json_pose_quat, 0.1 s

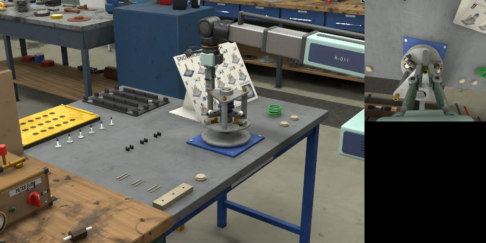R 756 -1 214, 0 0 -100, 21 -98 0, 12. Base. Camera -333 1516 795, 59 -72 -36, -78 -62 -2
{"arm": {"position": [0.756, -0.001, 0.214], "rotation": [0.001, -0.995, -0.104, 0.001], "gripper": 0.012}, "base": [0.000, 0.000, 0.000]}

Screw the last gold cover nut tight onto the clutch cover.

{"arm": {"gripper": 0.022}}
